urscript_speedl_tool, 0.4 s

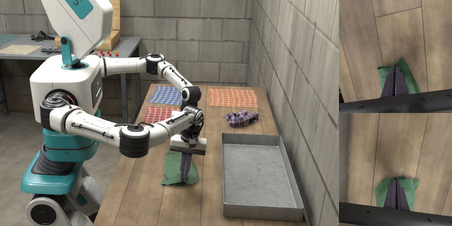R 54 844 1291, -10 99 1, -99 -10 10, 2. L 50 843 1498, -15 99 2, 98 15 -10, 4. Base. Camera 876, 0 41 91, 100 0 0

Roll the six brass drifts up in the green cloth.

speedl(in_tool([0.001, 0.001, -0.006, 0.00, 0.00, 0.00]), a=5) # right
rq_move(255) # right
speedl(in_tool([0.000, -0.002, -0.006, -0.02, 0.00, 0.00]), a=5) # left
rq_move(243) # left
set_base([0.000, 0.000, 0.000])
